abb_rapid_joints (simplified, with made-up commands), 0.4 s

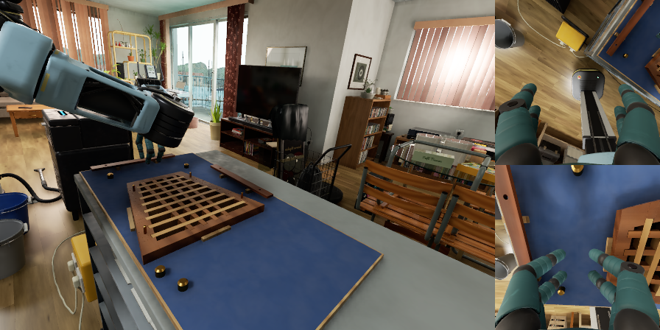R joints 59 38 -61 92 -113 96 -11, 510 -173 81, 2 5 -100, -54 -84 -5, 32, tips 18 -24 131, 19 24 130, -19 24 131, -19 -24 131. L joints 119 47 -93 115 -65 98 -20, 385 144 308, 0 0 -100, 0 -100 0, 112, tips 19 66 131, 19 -66 131, -19 -66 131, -19 66 131. Torso joints 748. Base. Camera -172 -666 372, 91 21 -35, 25 -97 8
T_ROB_R: MoveAbsJ [58.8,37.6,-61.1,92.1,-113.2,96.0,-10.7], v10, fine, tool0;
T_ROB_R: g_MoveTo 32.1;
T_ROB_R: Set_thumb [18.4,-24.3,131.0];
T_ROB_R: Set_index [18.6,24.0,130.4];
T_ROB_R: Set_middle [-18.6,24.2,130.7];
T_ROB_R: Set_ring [-18.6,-24.3,130.9];
T_ROB_L: MoveAbsJ [118.6,46.6,-92.7,115.1,-64.6,98.1,-20.3], v10, fine, tool0;
T_ROB_L: g_MoveTo 111.7;
T_ROB_L: Set_thumb [18.6,66.1,131.0];
T_ROB_L: Set_index [18.6,-66.1,131.1];
T_ROB_L: Set_middle [-18.6,-66.1,131.1];
T_ROB_L: Set_ring [-18.6,66.1,131.0];
Set_torso [748.1];
Set_base [0.0,0.0,0.0];

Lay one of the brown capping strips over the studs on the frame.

T_ROB_R: MoveAbsJ [69.3,13.0,-65.7,58.3,-117.3,94.1,-17.0], v400, fine, tool0;
T_ROB_R: g_MoveTo 31.9;
T_ROB_R: Set_thumb [18.4,-24.1,131.0];
T_ROB_R: Set_index [18.6,24.1,130.4];
T_ROB_R: Set_middle [-18.6,24.4,130.6];
T_ROB_R: Set_ring [-18.6,-23.7,130.8];
T_ROB_L: MoveAbsJ [118.6,46.7,-92.6,115.2,-64.5,98.0,-20.2], v10, fine, tool0;
Set_base [-0.1,0.0,0.0];
